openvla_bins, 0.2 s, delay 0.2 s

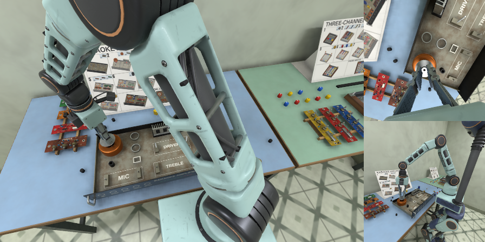R -287 59 632, 0 59 81, 77 52 -38, 16. Base. Camera 644, 0 -59 -81

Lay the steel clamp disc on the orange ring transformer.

128 130 131 128 128 128 0 128 128 128
